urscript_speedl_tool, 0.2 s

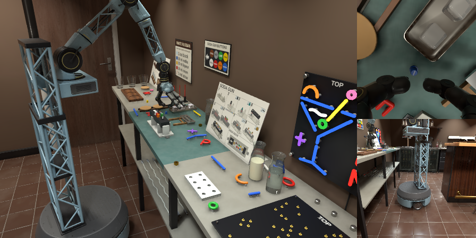R -84 599 1719, 7 100 -4, 87 -8 -49, 19, tips 0 -22 157, 30 125 157, 0 20 160, -30 125 157. Base. Camera 1554, 0 37 93, 100 0 0

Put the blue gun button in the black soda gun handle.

speedl(in_tool([0.000, -0.003, 0.043, 0.00, 0.00, 0.00]), a=5)
rq_move(222)
set_thumb([0.000, 0.000, 0.000])
set_index([0.000, 0.000, 0.000])
set_middle([0.000, 0.000, 0.000])
set_ring([0.000, 0.000, 0.000])
set_base([0.000, 0.000, 0.00])
